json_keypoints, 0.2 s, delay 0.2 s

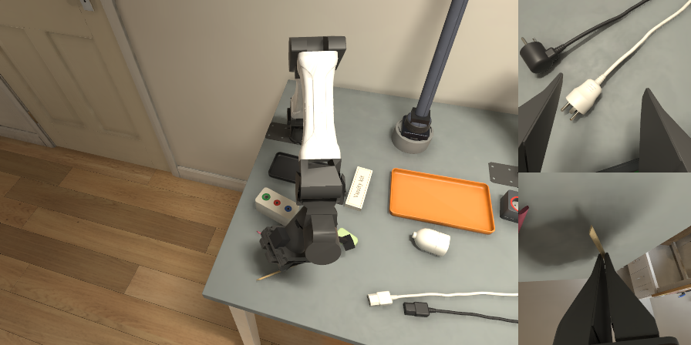R 470 -241 32, 40 -44 -80, 79 61 6, 3. L 308 340 117, 64 -26 -72, -53 -84 -16, 75. Camera 748 -175 744, -57 -22 -80, -30 95 -5
{"right": {"points": [421.2, -188.3, 128.3, 460.9, -248.2, 31.6, 478.7, -234.3, 32.9]}, "left": {"points": [231.4, 371.3, 204.0, 283.1, 300.3, 109.6, 333.1, 379.6, 125.0]}}

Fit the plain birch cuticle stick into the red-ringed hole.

{"right": {"points": [390.6, -226.5, 185.6, 439.4, -256.0, 79.5, 456.5, -249.1, 87.3]}}
